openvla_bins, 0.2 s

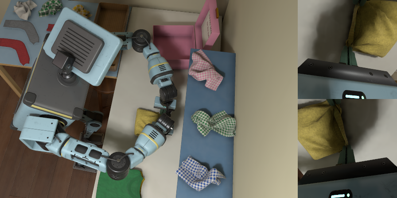R 60 181 1675, -8 33 94, 99 16 3, 2. L 75 74 1727, -10 51 86, -99 -17 -2, 2. Base. Camera 2399, -1 -44 -90

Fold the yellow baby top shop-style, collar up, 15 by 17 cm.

130 129 128 128 130 127 1 130 129 128 128 131 127 0 128 128 128
